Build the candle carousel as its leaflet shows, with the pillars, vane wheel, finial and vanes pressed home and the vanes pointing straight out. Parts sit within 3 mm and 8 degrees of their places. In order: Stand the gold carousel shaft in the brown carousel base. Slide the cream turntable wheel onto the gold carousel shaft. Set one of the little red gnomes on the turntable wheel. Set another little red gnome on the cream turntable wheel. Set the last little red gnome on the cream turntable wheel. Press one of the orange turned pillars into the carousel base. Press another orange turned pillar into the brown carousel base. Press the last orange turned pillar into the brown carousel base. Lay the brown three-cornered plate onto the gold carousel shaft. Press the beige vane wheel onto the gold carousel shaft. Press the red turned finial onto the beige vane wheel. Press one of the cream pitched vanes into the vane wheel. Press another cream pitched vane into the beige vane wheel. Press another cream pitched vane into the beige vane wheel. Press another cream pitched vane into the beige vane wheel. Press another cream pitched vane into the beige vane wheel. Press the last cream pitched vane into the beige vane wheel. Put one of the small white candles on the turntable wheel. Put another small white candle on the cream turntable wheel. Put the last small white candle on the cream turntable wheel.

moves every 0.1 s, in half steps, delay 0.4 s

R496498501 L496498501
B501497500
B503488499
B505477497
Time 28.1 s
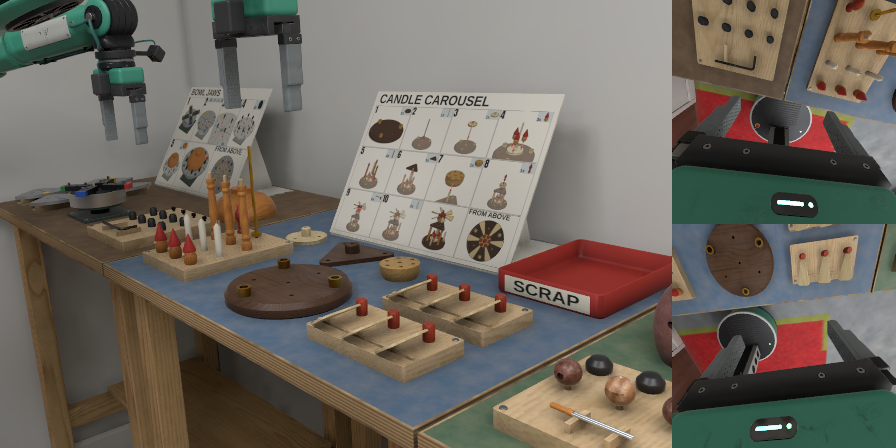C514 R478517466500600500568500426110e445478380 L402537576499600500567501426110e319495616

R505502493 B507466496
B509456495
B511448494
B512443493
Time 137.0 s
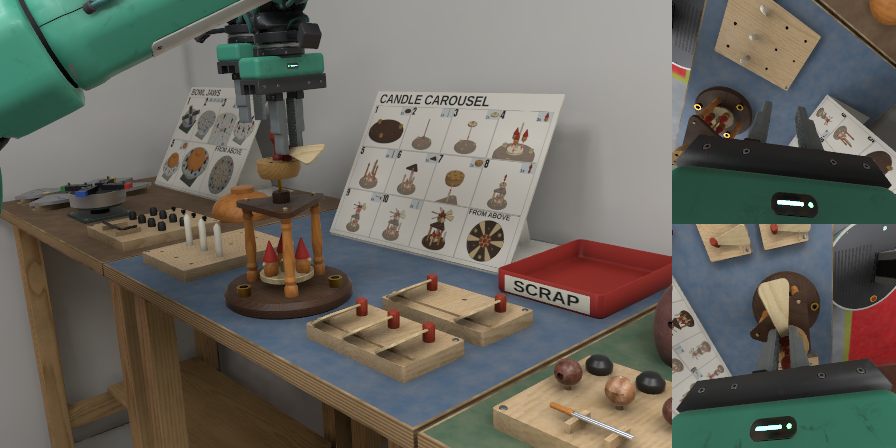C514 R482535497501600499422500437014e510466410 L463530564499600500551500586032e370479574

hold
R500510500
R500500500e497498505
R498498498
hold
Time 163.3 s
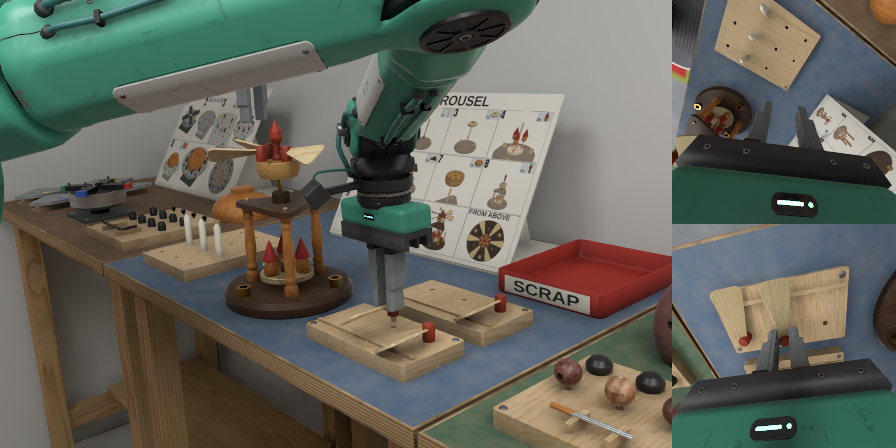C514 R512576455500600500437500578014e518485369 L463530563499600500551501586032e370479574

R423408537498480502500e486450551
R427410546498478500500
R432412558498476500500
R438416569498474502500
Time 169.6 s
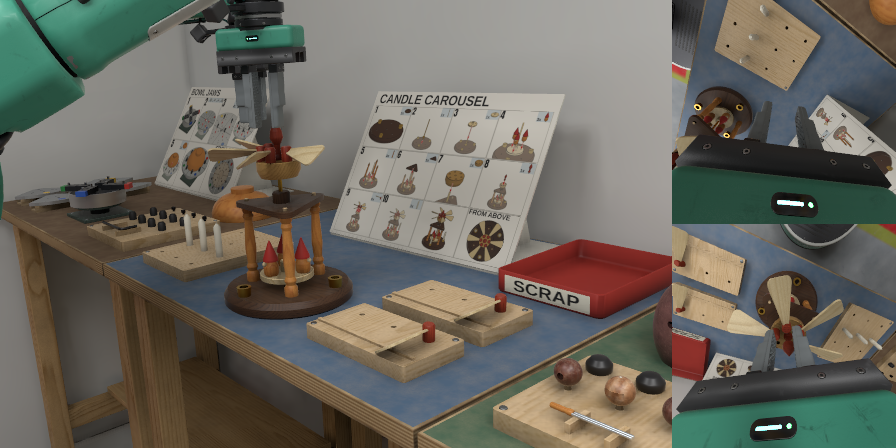C514 R476524495499600499406500533023e507460409 L463530564499600500551501586032e370479574

R575546415500524500500
R572556419500524500500
R569564424500524500500
R565568428500522498500
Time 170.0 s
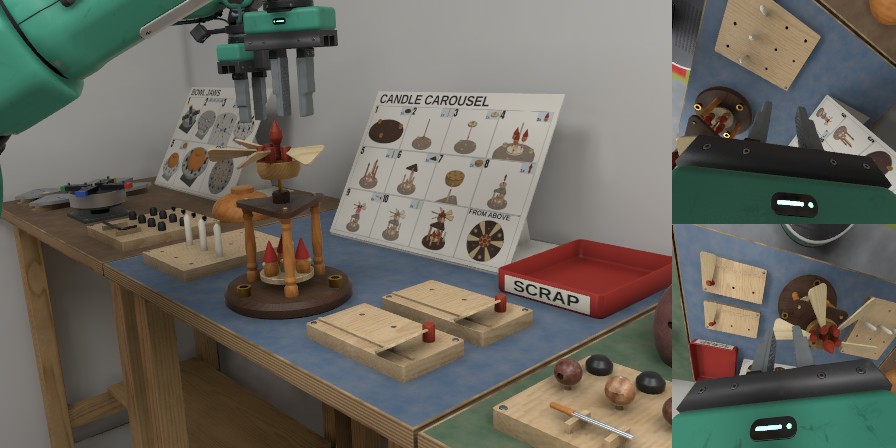C514 R488522481499600499412500547023e510459393 L463530564499600500551501586032e370480574

R562576431500520498500e508542436
R558582434500520500500e504542440
R553590441500518500500
R548594448500516498500
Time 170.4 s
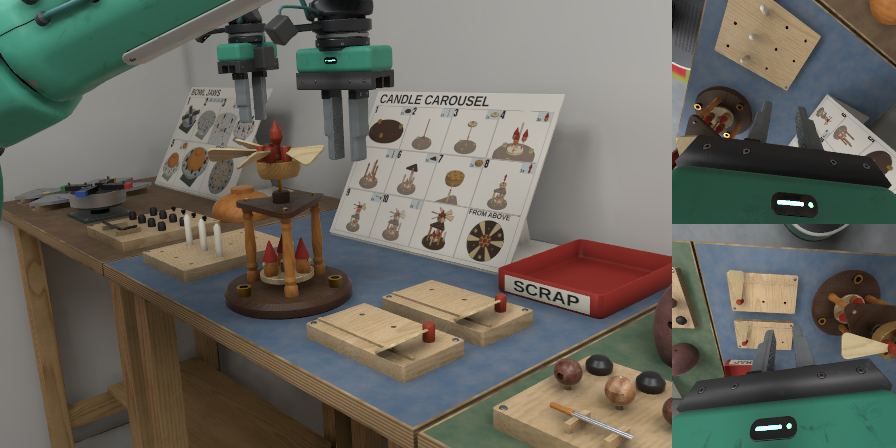C514 R504536463499600500422499563023e514468373 L463530563499600500551500586032e370480574

R538596459500514498500
R525594469500510498500e506540489
R513582482e507528505
R505568491500502500500e508526511
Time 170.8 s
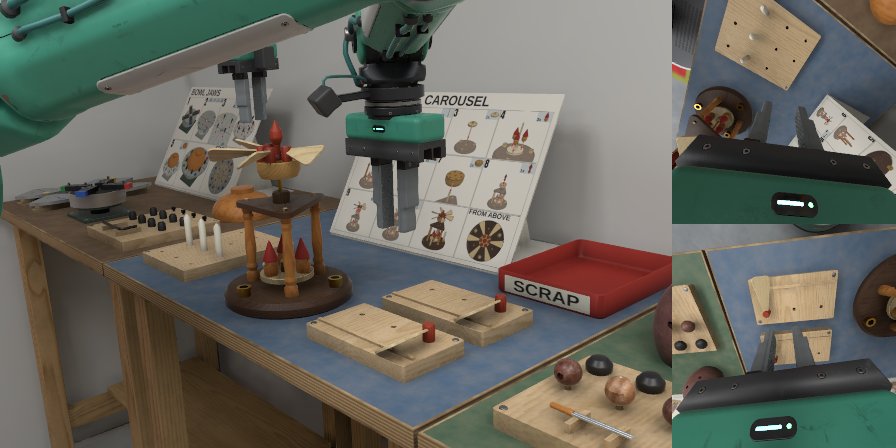C514 R516555449499600500432499573023e515478359 L463530563499600500551500586032e370480574

R502552498e507518517
R500536498e505510515
R498516500e504506510
Re503506506
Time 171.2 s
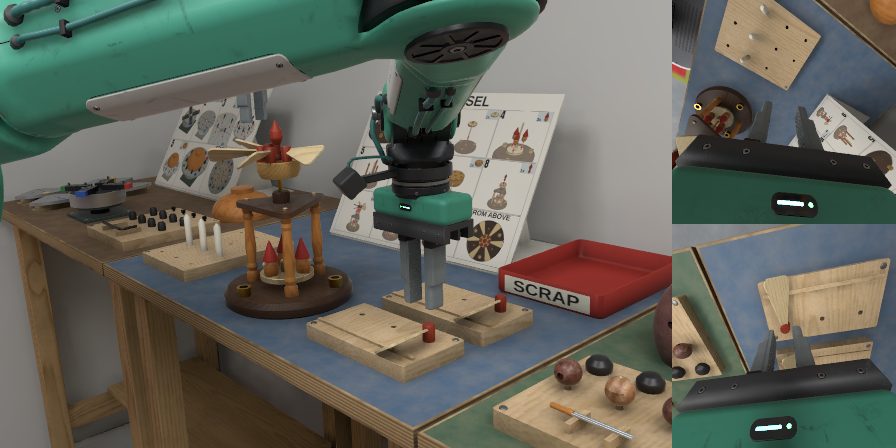C514 R522575443499600500437500577023e516487355 L463530563499600500551500586032e370480574

hold
hold
hold
hold
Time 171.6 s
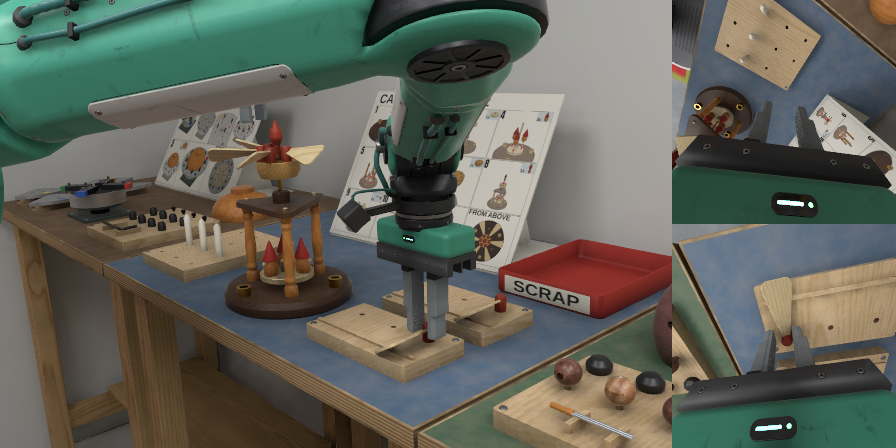C514 R522582443499600500437499578023e517490357 L463530563499600500551500586032e370480574

R496498501
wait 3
R496498501500500498478
R496498503
R496498501500500500500
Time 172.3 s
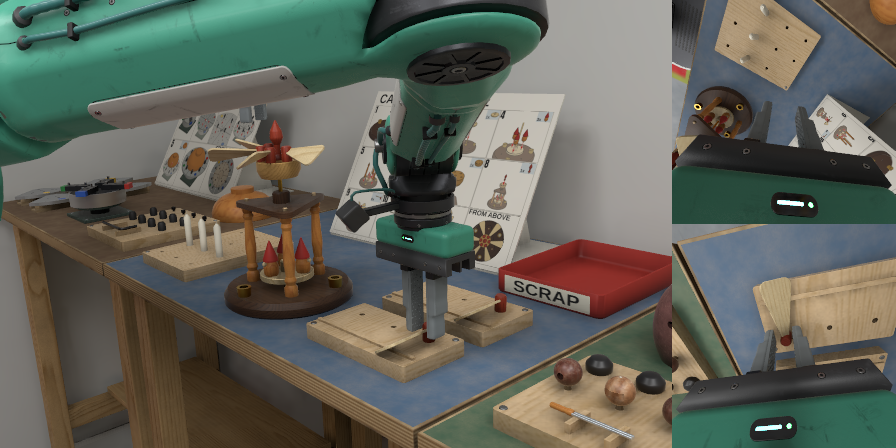C514 R522582443499600500437499578023e517490357 L463530563499600500551500586032e370480574

hold
hold
hold
hold
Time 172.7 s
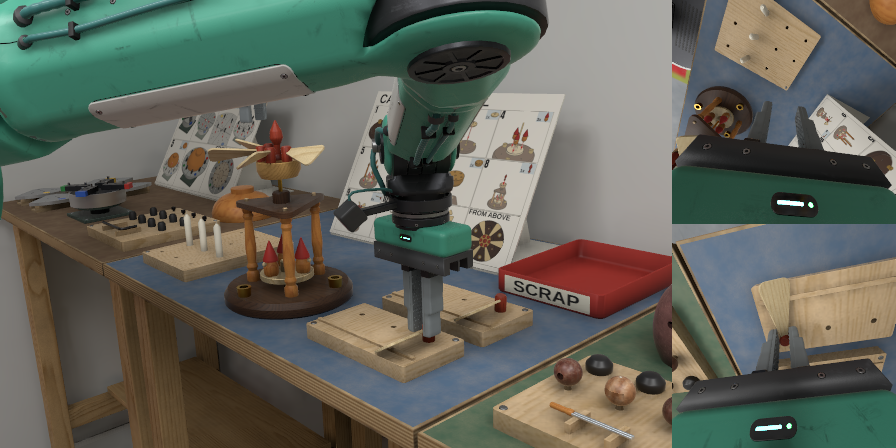C514 R521582444500600500437500577014e517490357 L463530563499600500551500586032e370480574

R498472498
R496442501500498500500
R493414505500492500500
R488396512500482500500e492460501
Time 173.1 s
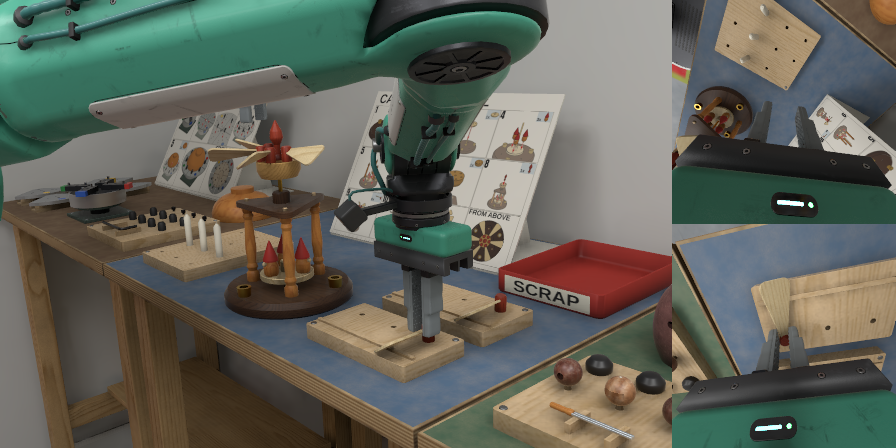C514 R521582444499600500437500577014e517490357 L463530563499600500551500586032e370480574

R480386526500468500500e494454513
R472388539498454500500e497454533
R466394550498438500500e498452549
R459400559498424500500
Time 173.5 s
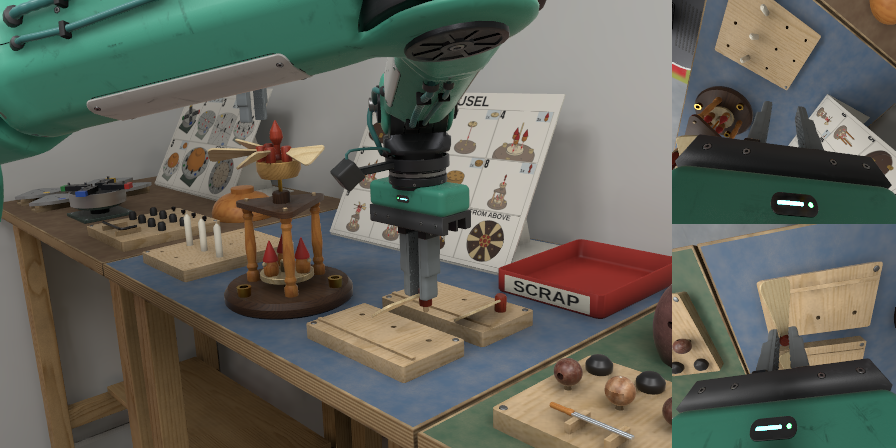C514 R521568444499600500433499575013e516487355 L463530563499600500551500586032e370480574

R452410567498416500500
R449420571500410500500
R449432573500406500500e497472582
R449442573500404500500e494474584
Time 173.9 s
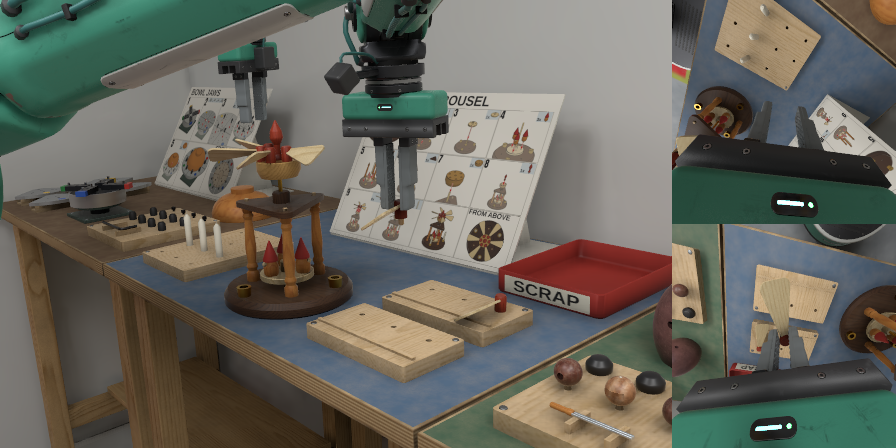C514 R515544454499600499409500542013e514476360 L463530563499600500551501586032e370480574

R449450575500404500500
R449458573500404498500
R449466573500404498500
R451472573500406500500e486496585
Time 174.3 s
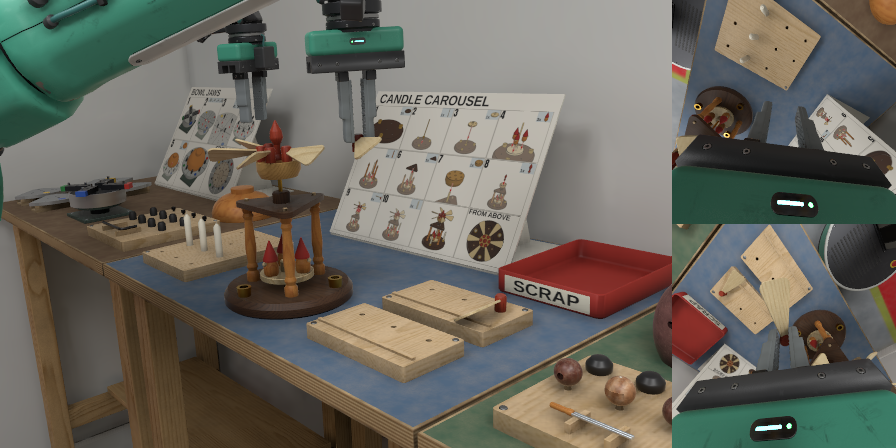C514 R505527471500600499404500473013e514469376 L463530563499600500551500586032e370480574

R451480573500406500500e483502584
R453490571502410498500e483510582
R461508559502424498500e487520569
R471524543500442500500e492522550
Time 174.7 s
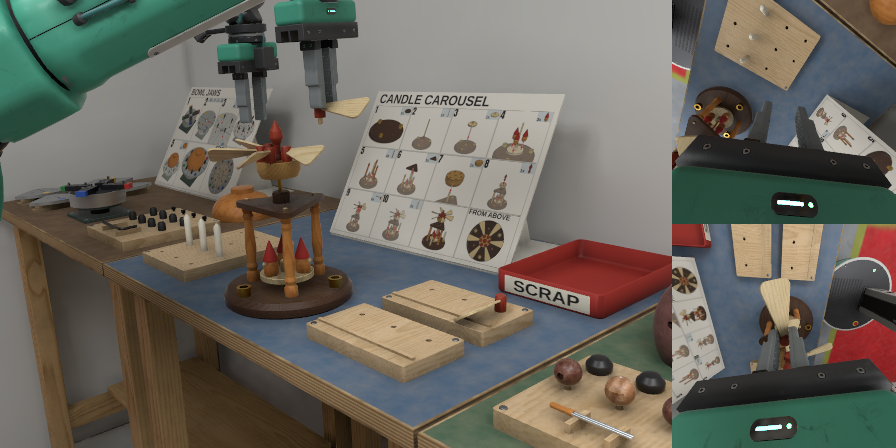C514 R494519488502600499447500415013e513466394 L463530564499600500551500586032e370480574

R485544521500468500500
R497554505502488500500
R502550498
R501536496
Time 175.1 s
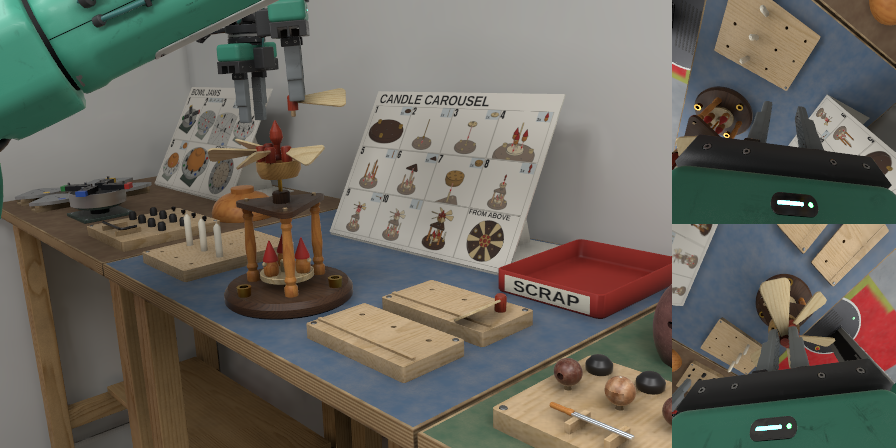C514 R486518503503600500506500400013e510467411 L463530564499600500551500586032e370479574

R499518496
R500504498
hold
hold
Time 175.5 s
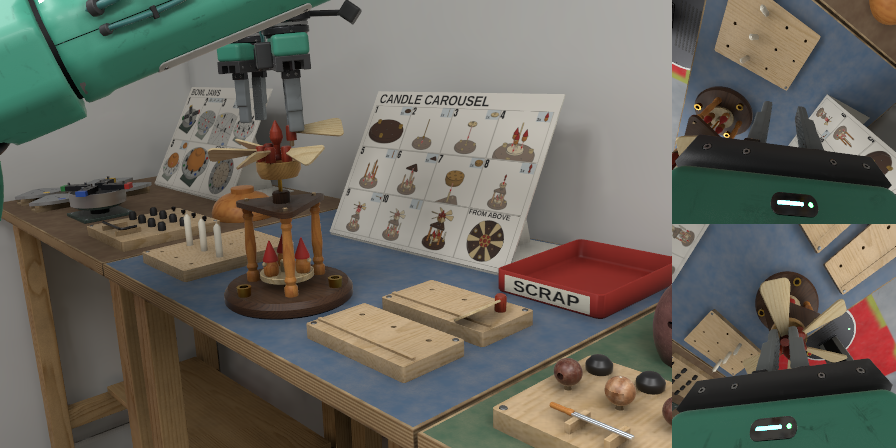C514 R485529505502600501516501401013e511473415 L463530564499600500551500586032e370479574

hold
hold
R499498496
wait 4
R501502496
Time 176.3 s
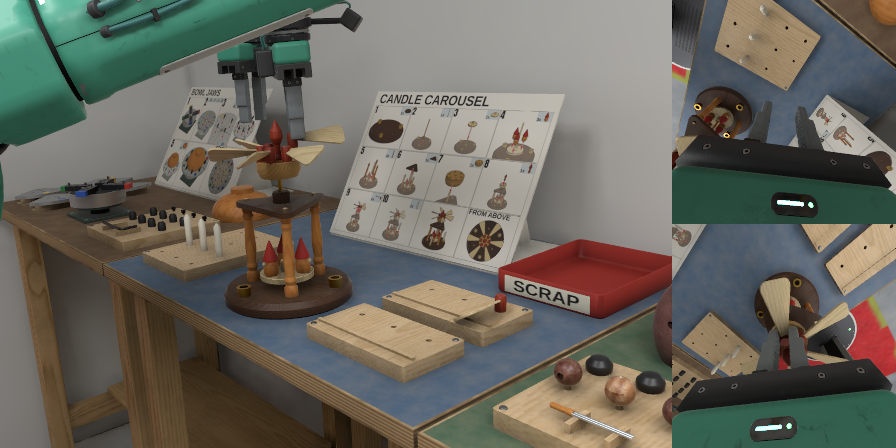C514 R485531505502600501516501401013e511474415 L463530564499600500551501586032e370479574

R501506496
R499508496
R500508498
R500510498
R497510496
R497510496
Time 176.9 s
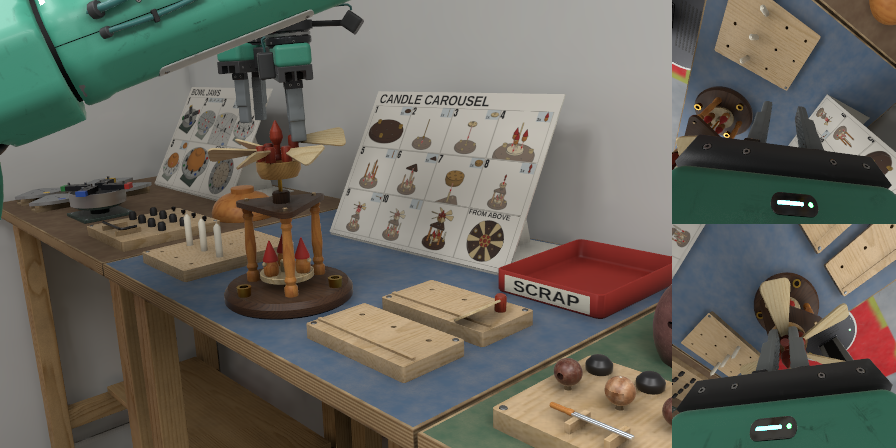C514 R485532504502600501516501401013e512474414 L463530564499600500551500586032e370479574

R499508496
hold
hold
hold
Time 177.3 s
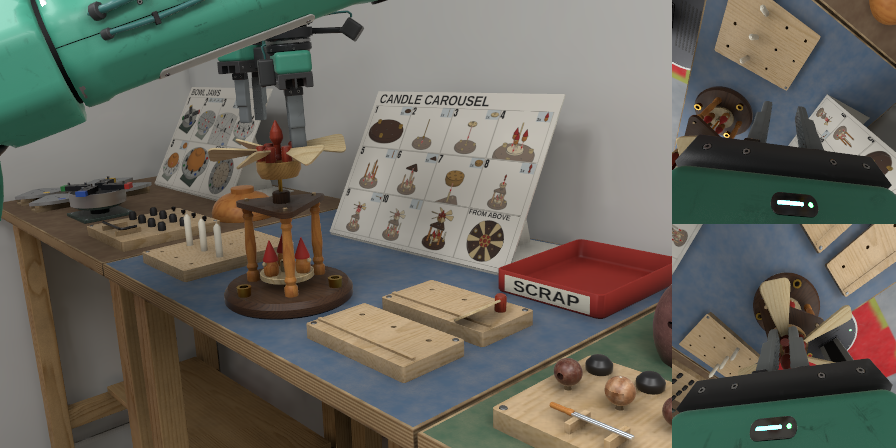C514 R485534504502600501516501401013e512476415 L463530564499600500551501586032e370479574

R500512498
R500518498
R498518498
hold
R500508498
R499500496
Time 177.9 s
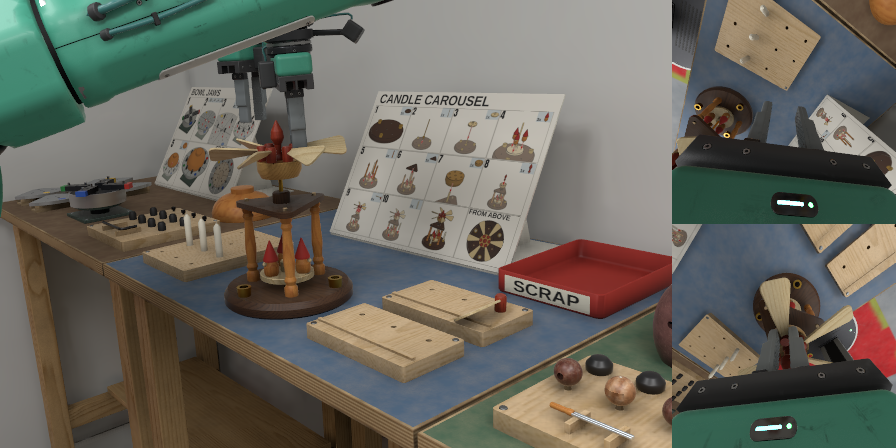C514 R485535504502600501516501401013e512476415 L463530563499600500551500586032e370479574

R497498496
R497498496
hold
hold
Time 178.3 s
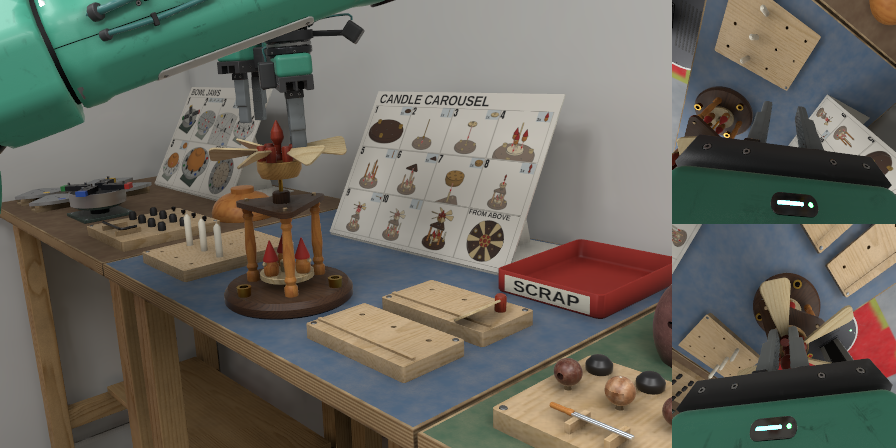C514 R485535504502600501516501401013e512476415 L463530564499600500551501586032e370480574

hold
R500498498500500502510
R500498498500500502509
R500498498500500500500
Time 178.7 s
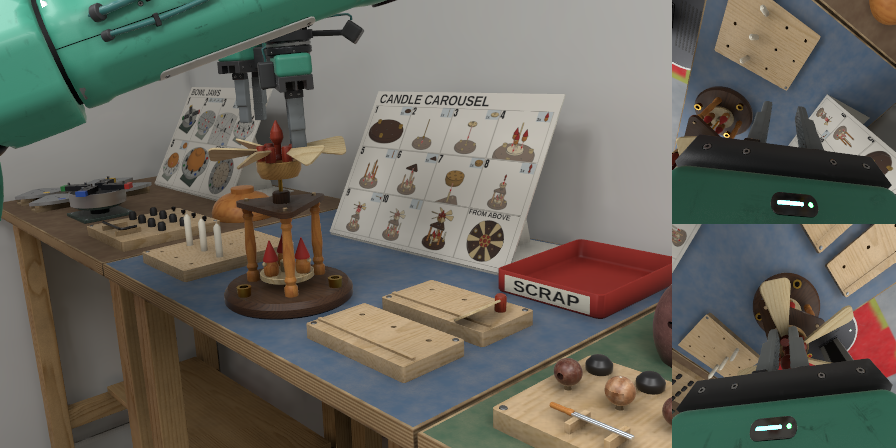C514 R485535504502600501516501401013e512476415 L463530564499600500551500586032e370479574

hold
R497498496
hold
hold
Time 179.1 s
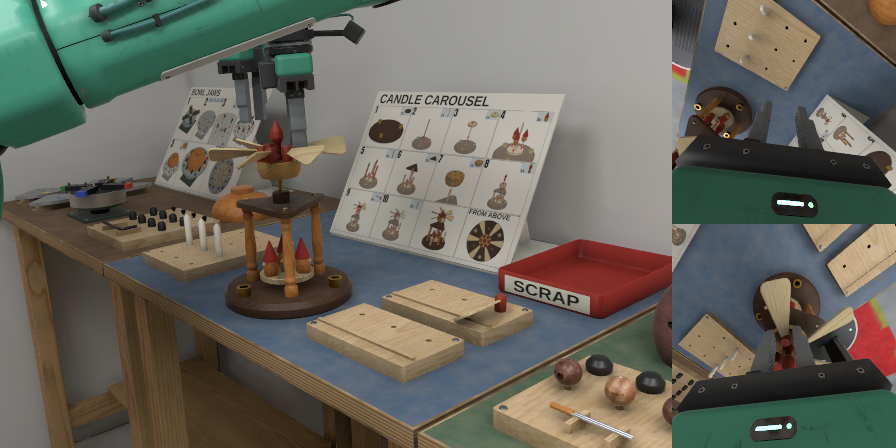C514 R485535504502600501516501401022e512476414 L463530564499600500551500586032e370479574

R500498498
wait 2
R497474496
R499450496500502500500
R507440491500512500500e491468493
R517442483500526500500
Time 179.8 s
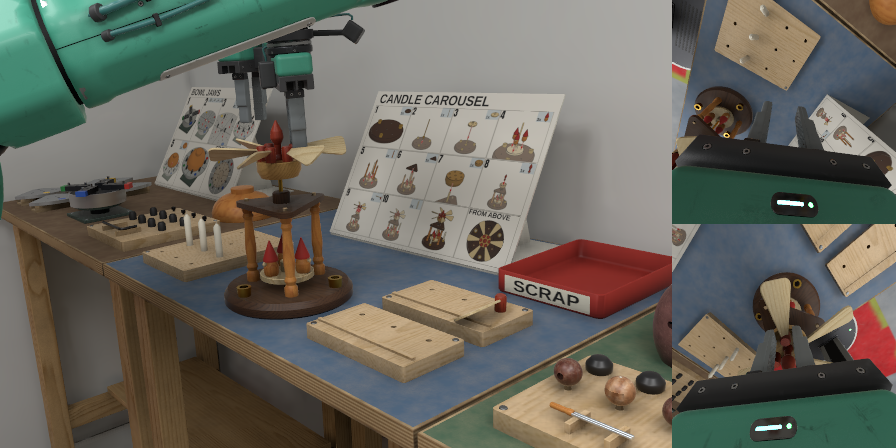C514 R485535504502600501516501401022e512476415 L463530564499600500551501586032e370479574

R540460471500550500500
R560482460500572500500
R573504452500586502500
R577518449500592502500e515504445
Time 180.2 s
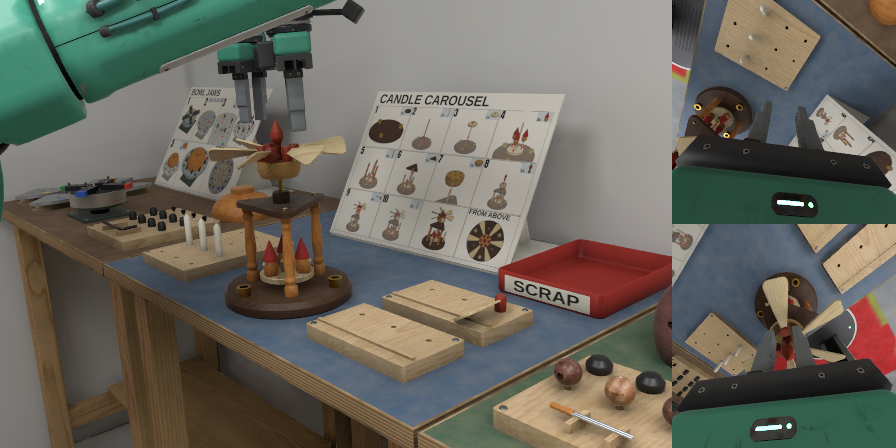C514 R486526504502600501512501401022e511472413 L463530564499600500551501586032e370480574

R577528449500592500500e514506449
R575532451500592500500e514512451
R575540451502592500500e513516453
R577548451502594500500
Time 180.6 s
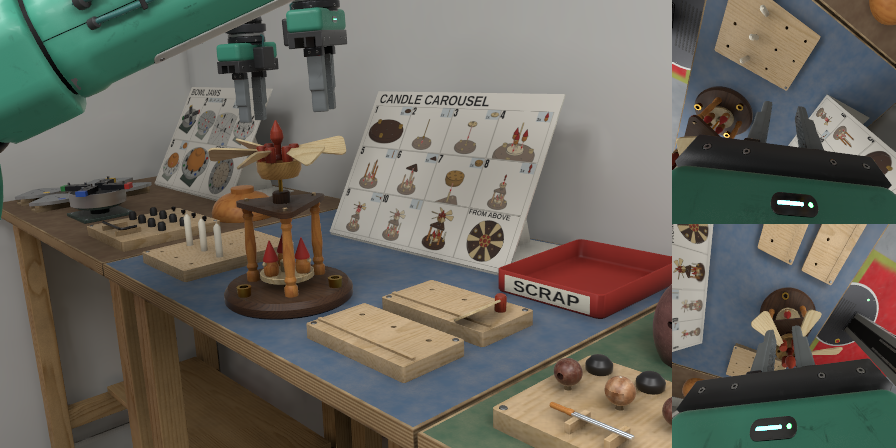C514 R498522496501600500462500407022e513469404 L463530564499600500551500586032e370480574

R577556451500594500500
R577562451500592500500
R575570451500590500500
R572576456502586498500e510532474
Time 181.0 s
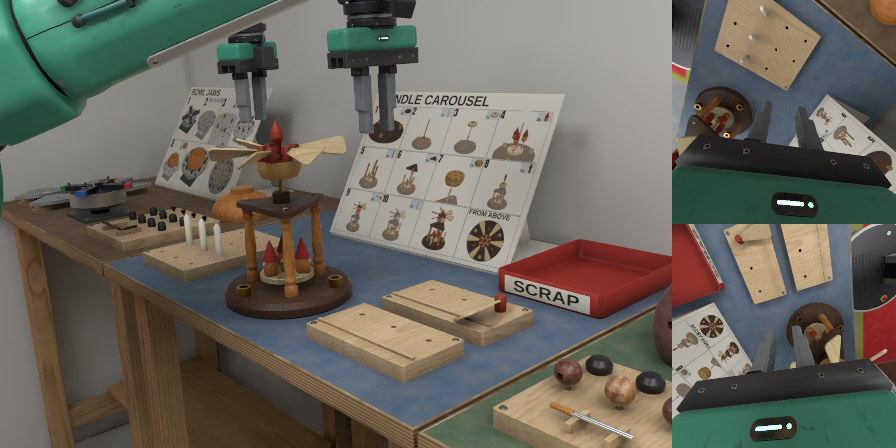C514 R515530484500600499411500454022e515471391 L463530563499600500551500586032e370479574

R564586459502580498500e509534482
R559590464500572498500e509538490
R546592470500556500500e508540499
R531590479502538498500e507536505
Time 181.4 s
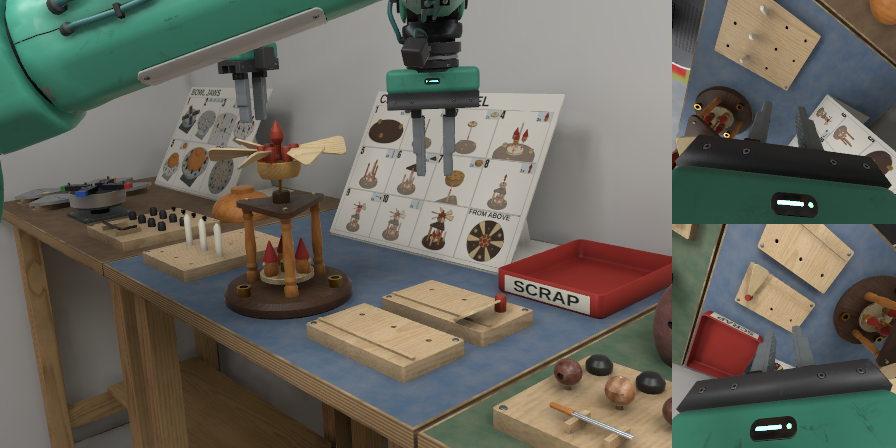C514 R532544473499600499403499524022e518478382 L463530563499600500551500586032e370480574

R518578487502522498500
R507564495500510500500
R500550498500504500500
R498536498
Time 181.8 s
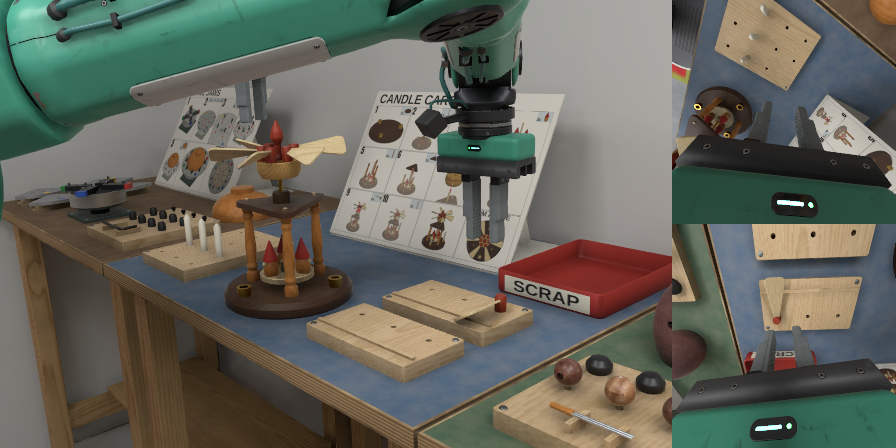C514 R545564465499600499429499570022e519485378 L463530563499600500551500586032e370480574

R498516498
hold
R498498500
hold
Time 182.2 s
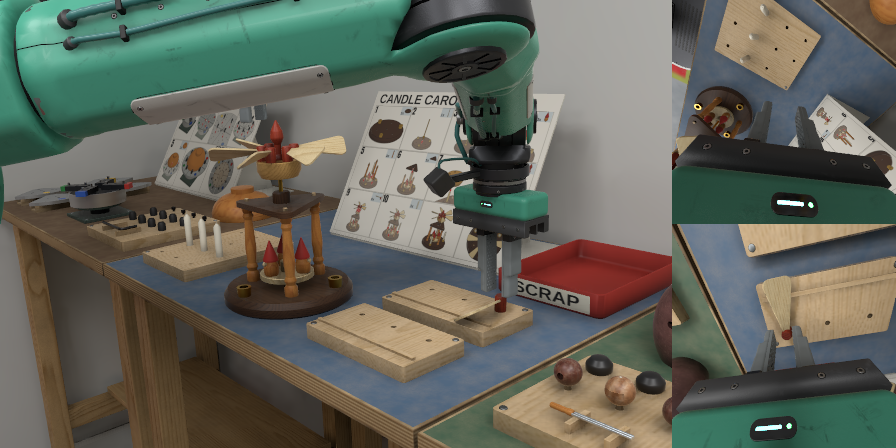C514 R547580463499600500437499578022e520492379 L463530563499600500551500586032e370480574

hold
hold
R496498501
hold
hold
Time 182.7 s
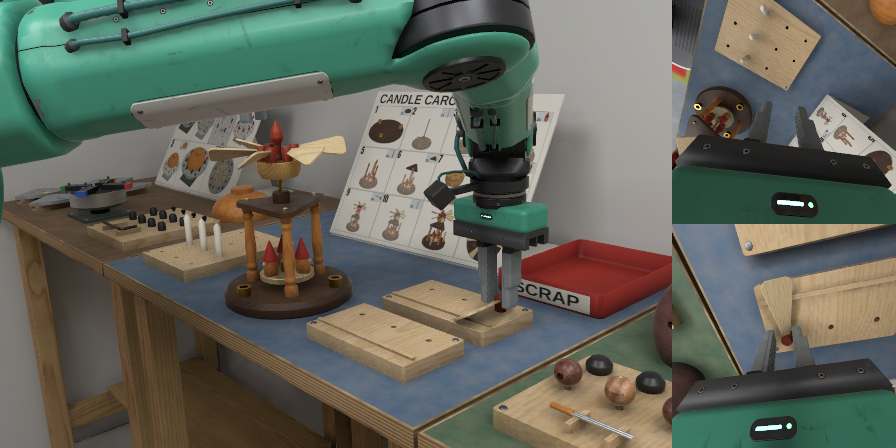C514 R547582463499600500437500578022e521493380 L463530563499600500551500586032e370480574

hold
R496496501500500500478
hold
R498498500
hold
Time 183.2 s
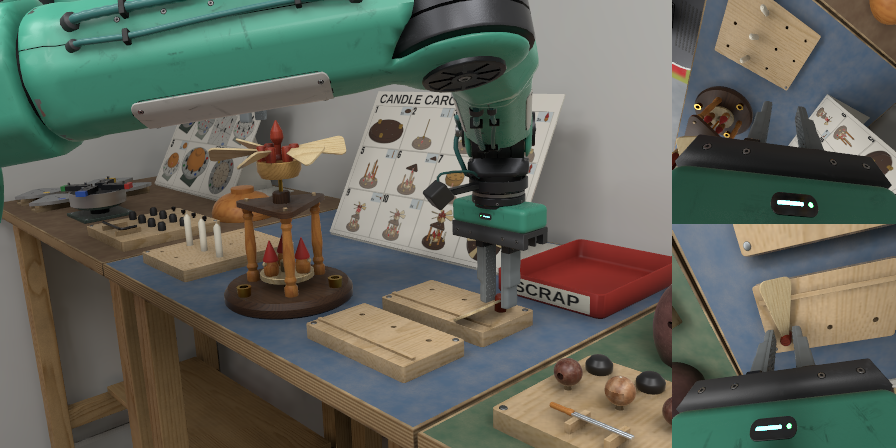C514 R547582464499600500437500578022e521493380 L463530563499600500551500586032e370480574

hold
R498498498
hold
hold
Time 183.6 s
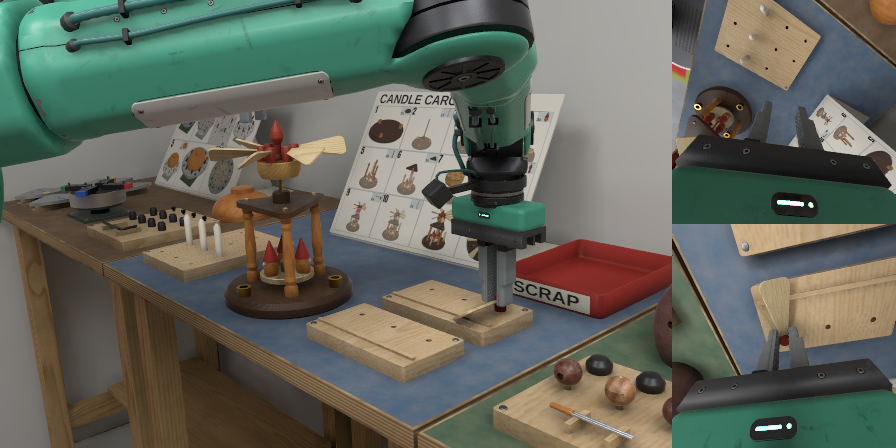C514 R547582464499600500437500578014e521493380 L463530563499600500551500586032e370480574

R498474498
R496444501500496500500
R483416507500478500500
R468402515500456500500
R454398526498434500500e492458515
R443404534498418500500e492460526
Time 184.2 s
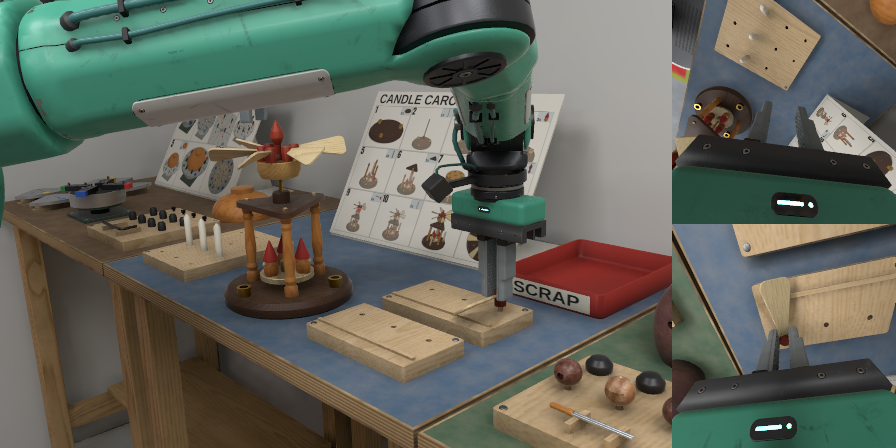C514 R547578464499600500437499578013e520492380 L463530563499600500551501586032e370480574

R439412538498410500500e492468528
R437422537498408500500e493474530
R437428537500406500500e492474536
R437434537500406500500e492478538
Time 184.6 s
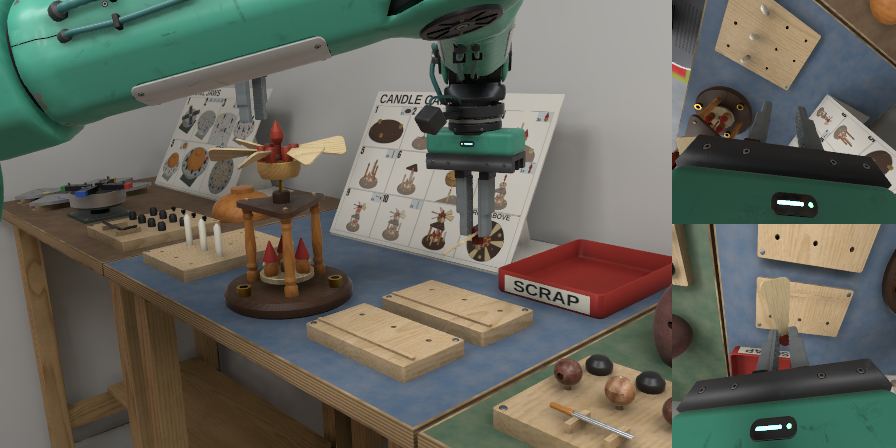C514 R539557469499600500412500547013e519484379 L463530563499600500551500586032e370480574

R437438539500408500500e493484542
R437444537498408500500e491484542
R439448536498406500500e489484544
R439448536500406500500e489486544
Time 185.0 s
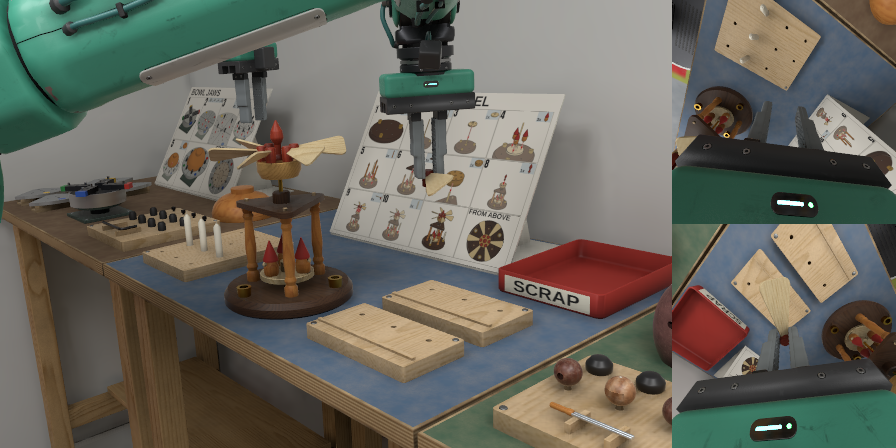C514 R526541478500600499402500478013e517477384 L463530563499600500551501586032e370480574

R437452537500406500500e489490546
R437456537500406500500e490494548
R437460539500406500500e488494551
R439464536500406500500e486496551
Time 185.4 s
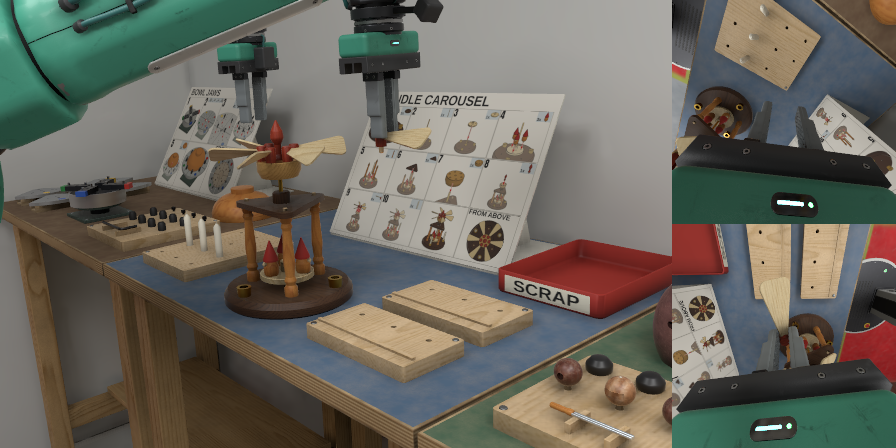C514 R513529487501600499441500419013e515472393 L463530564499600500551500586032e370480574

R439470536500406500500e486500551
R439474536500408500500e484502553
R439482538502408500500e484506553
R441494536502408500500e486512551
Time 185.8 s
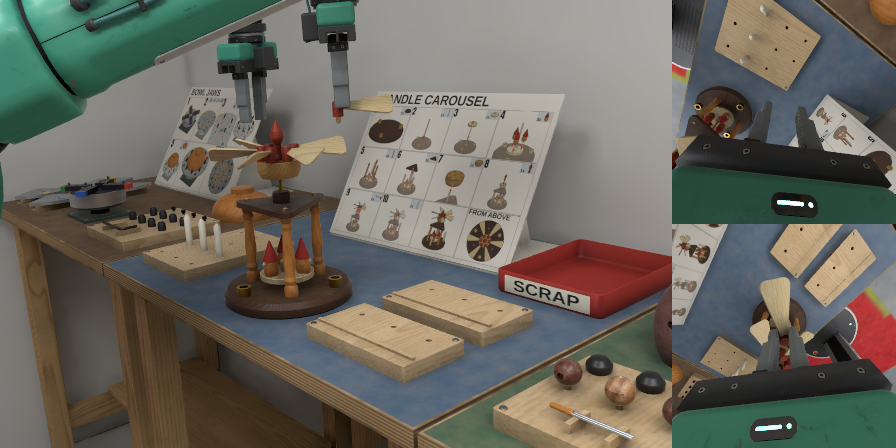C514 R500519496502600500510500400013e513470402 L463530563499600500551500586032e370479574

R448516531500420500500
R459538525500438500500
R478554514500464500500
R492560503
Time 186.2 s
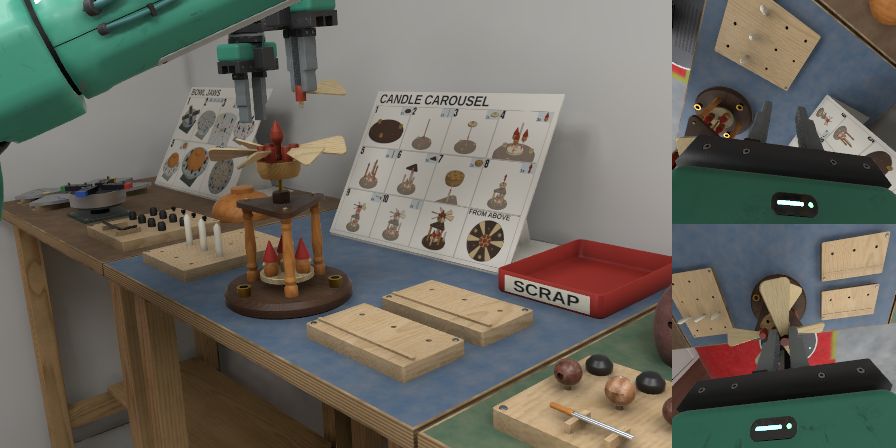C514 R487515505501600502573501431013e510469413 L463530564499600500551500586032e370480574

R498550498502498500500
R501534496
R499518496
hold
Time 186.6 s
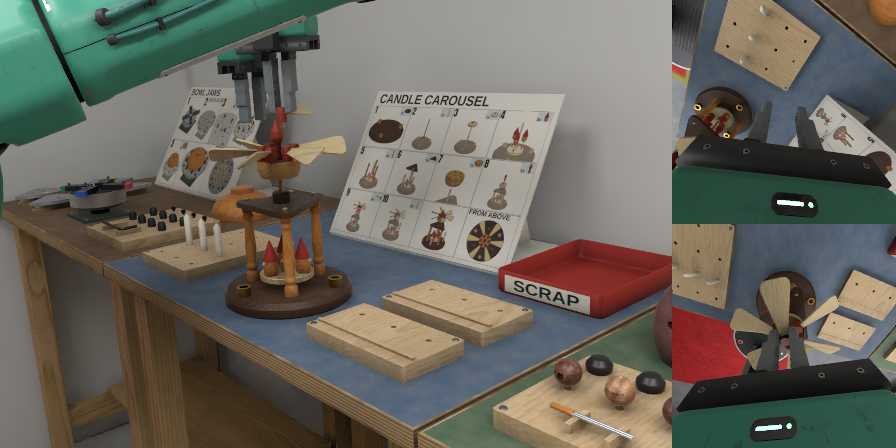C514 R480524510500600502593500464013e509475421 L463530564499600500551501586032e370480574

hold
hold
hold
hold
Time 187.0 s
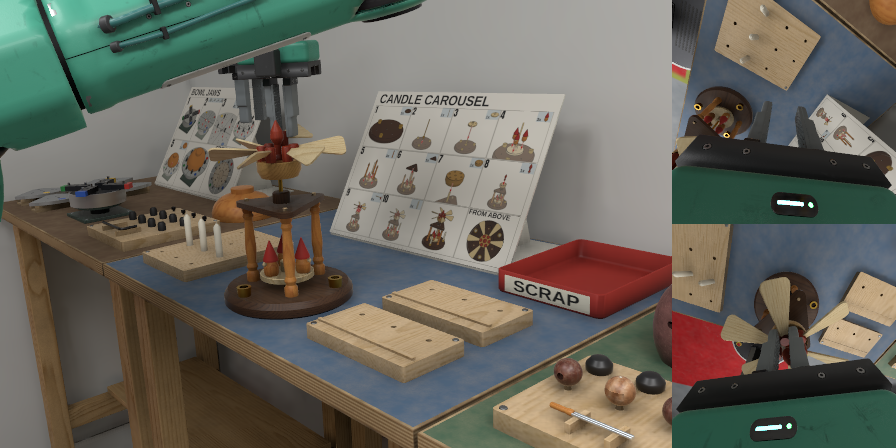C514 R480531510501600503593500464013e511479421 L463530564499600500551500586032e370480574

R501498496
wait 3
R499500496
R501502496498498502500
R502506498
R500508498
R497510496
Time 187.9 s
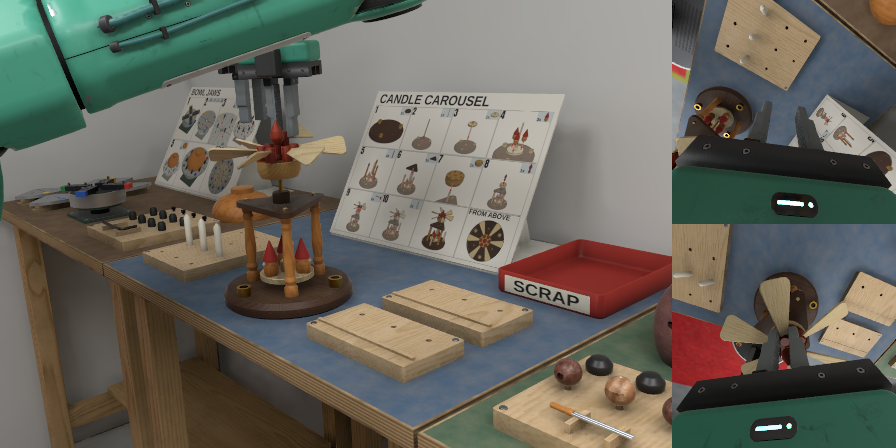C514 R480531510501600503593500464013e511479421 L463530564499600500551501586032e370480574

R499510496
R499508496
R500508498
R500508498
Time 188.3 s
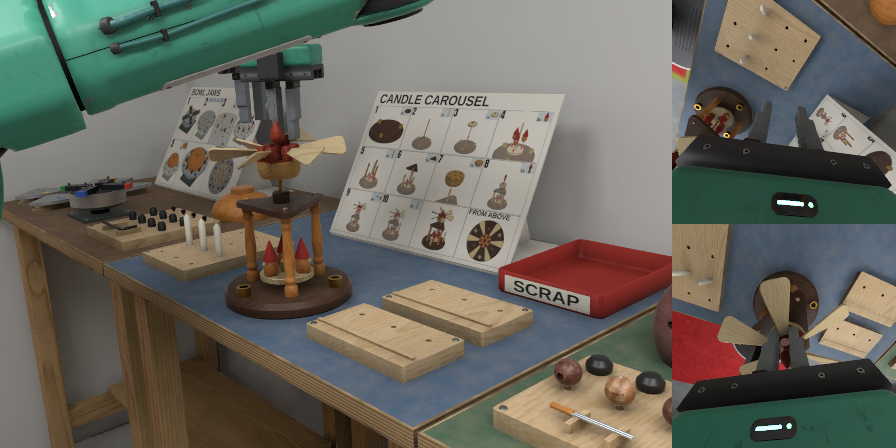C514 R481532510499600502594501465013e511480421 L463530564499600500551501586032e370480574

hold
hold
R499512496
R500518498
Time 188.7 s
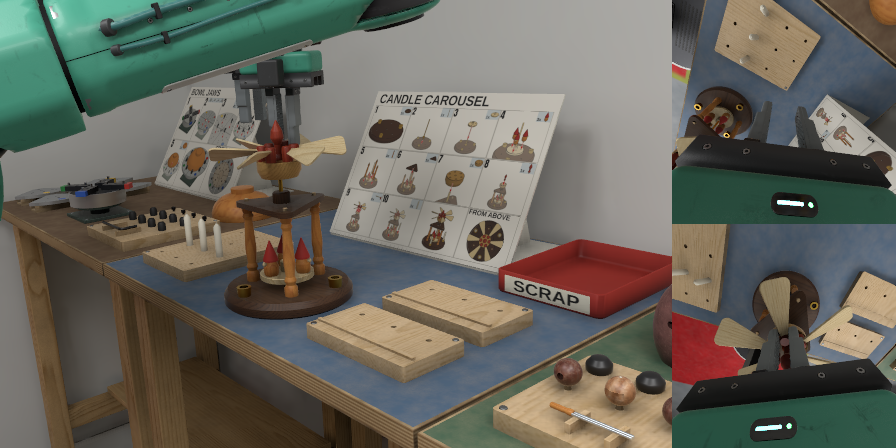C514 R481535510499600502594501465013e511482421 L463530564499600500551500586032e370480574

R499520496
R499516496
R499506496
R499498496e498494500
R499496496
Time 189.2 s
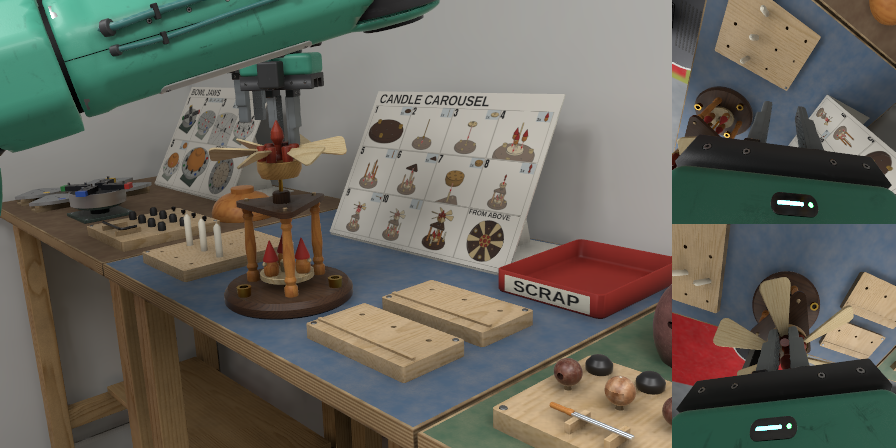C514 R481535510500600502594501465014e511482421 L463530563499600500551500586032e370479574

hold
hold
hold
R499496496500500500510
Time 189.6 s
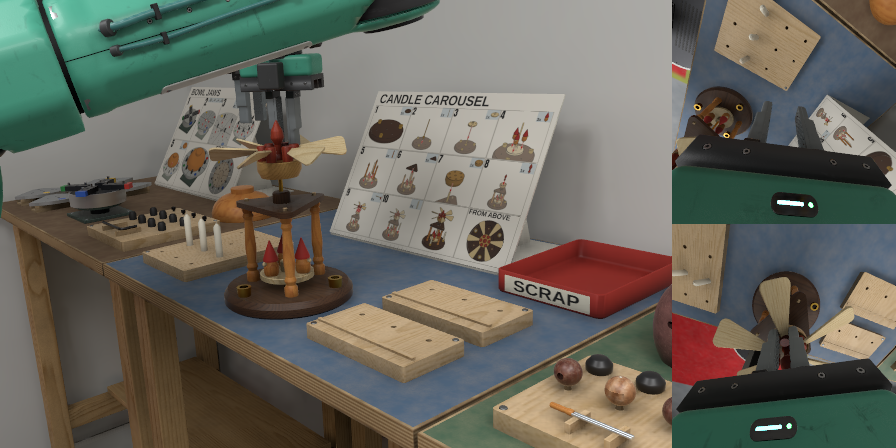C514 R481535510500600502594501465014e511481421 L463530564499600500551501586032e370480574

R500496498500500500509
hold
hold
hold
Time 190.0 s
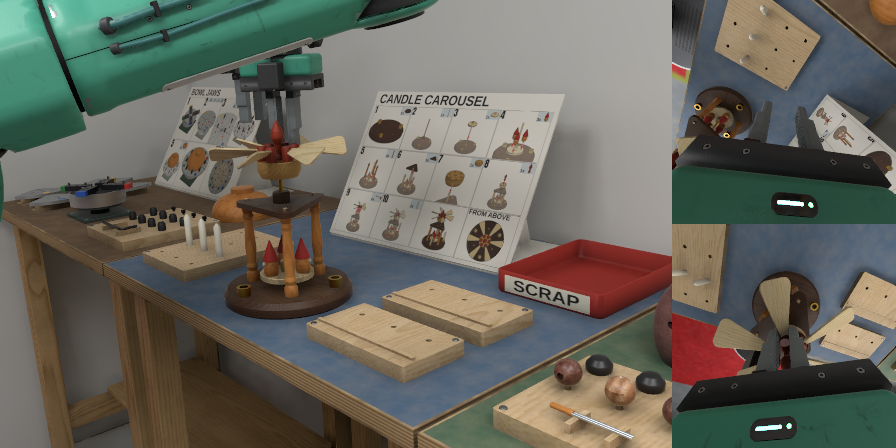C514 R481535510500600502594501465014e511481420 L463530564499600500551500586032e370480574

hold
R499472496 L496492499503488506493
R499444494 L491488497506472513500
R505422491500508500500 L487508494508450523500
R517416483500518500500 L485536492507432533500e554496481
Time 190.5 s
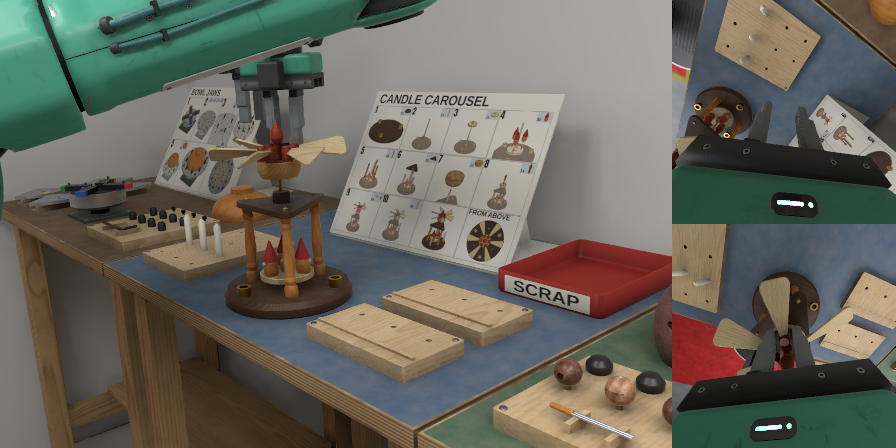C514 R481535510500600502594501465023e511481421 L463530564499600500551500586032e370480574

R544438471500538500500 L482556489504422540500
R571470454498558500500 L479564485499418543500
R592500442498566500500e522498436 L478574477493418542500
R601520439498566500500e525510429 L479580471488418538500
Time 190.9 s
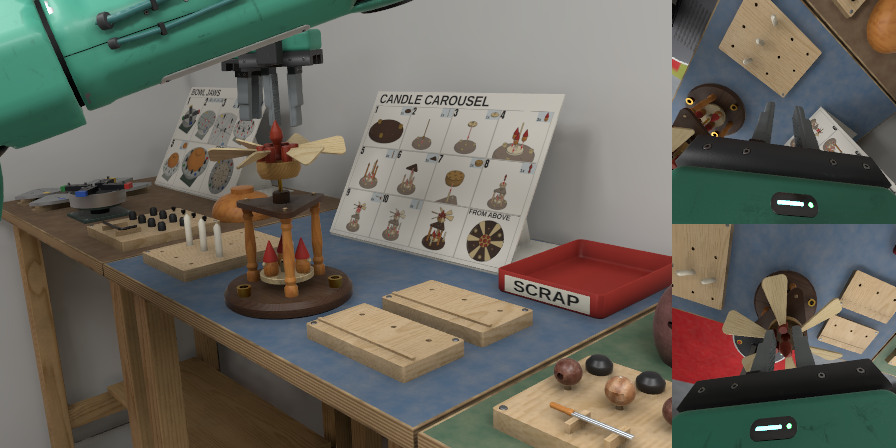C514 R481525509500600502593501463023e510476420 L461530564489599503531501595025e374478572

R601530437498558500500e525522431 L476588465481420535500
R599534437500546500500e522526436 L475594459477424530500
R596534440500536500500e519528440 L472592454479440522500
R588530445498526500500e512522451 L470582452486460512500
